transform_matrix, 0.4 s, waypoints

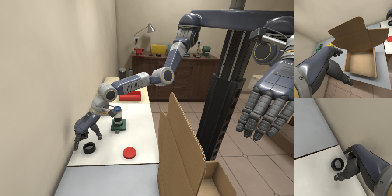R 729 -138 845, 0 0 -100, 100 1 0, 60, tips 15 -4 125, 15 99 126, 7 43 74, -10 40 66, -21 39 59. L 464 323 1145, 0 0 -100, -100 0 0, 96, tips 15 12 123, 21 -106 124, 4 -106 125, -13 -107 122, -28 -104 102. Base. Camera 846 393 1342, -56 -68 -47, -79 61 5
right matrix: -0.009 1.000 -0.002 0.729 1.000 0.009 0.002 -0.138 0.002 -0.002 -1.000 0.845; gripper: 0.060; thumb: 0.015 -0.004 0.125; index: 0.015 0.099 0.126; middle: 0.007 0.043 0.074; ring: -0.010 0.040 0.066; little: -0.021 0.039 0.059
left matrix: 0.000 -1.000 -0.003 0.464 -1.000 0.000 -0.003 0.323 0.003 0.003 -1.000 1.145; gripper: 0.096; thumb: 0.015 0.012 0.123; index: 0.021 -0.106 0.124; middle: 0.004 -0.106 0.125; ring: -0.013 -0.107 0.122; little: -0.028 -0.104 0.102
base: 0.000 0.000 0.000

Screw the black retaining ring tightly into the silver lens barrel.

right matrix: -0.011 1.000 0.002 0.729 1.000 0.011 0.007 -0.137 0.007 0.002 -1.000 0.843; gripper: 0.058; thumb: 0.015 -0.001 0.125; index: 0.015 0.095 0.126; ring: -0.010 0.041 0.065
